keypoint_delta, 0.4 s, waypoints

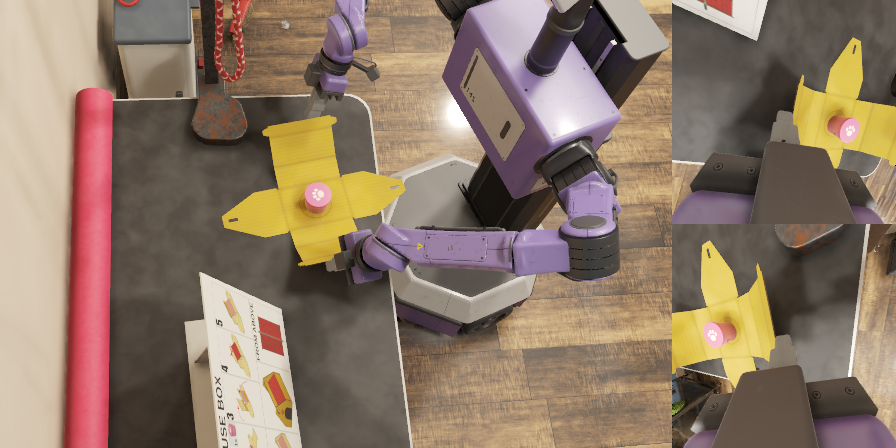R 111 1573 964, -25 90 -36, -25 30 92, 0. L 159 1573 619, -40 90 18, -25 -29 92, 0. Base. Camera 1654, 9 91 41, 99 -10 0

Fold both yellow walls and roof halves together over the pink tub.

R508470475516454431516472431 L493471525483457566481470572 B500500500
